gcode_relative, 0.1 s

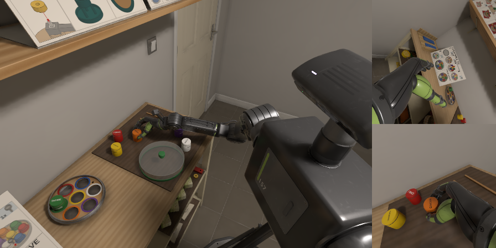R 438 -586 51, 75 13 -64, 18 -98 1, 44, tips 14 16 125, 24 75 125, 6 76 125, -10 40 66, -22 39 59. L 392 305 300, 45 -89 -9, -84 -45 30, 96, tips 15 12 123, 21 -106 124, 4 -106 125, -13 -107 122, -28 -104 102. Base. Camera 404 241 795, -19 -74 -64, -98 21 4

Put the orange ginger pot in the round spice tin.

T1 G91 G1 X0.0 Y0.0 Z0.0 A0.0 B0.0 C0.0 S37.7
T1 M100 (thumb) 0.5 6.3 -1.0
T1 M100 (middle) 0.0 -3.8 -0.3
T1 M100 (little) 0.4 0.5 -1.0
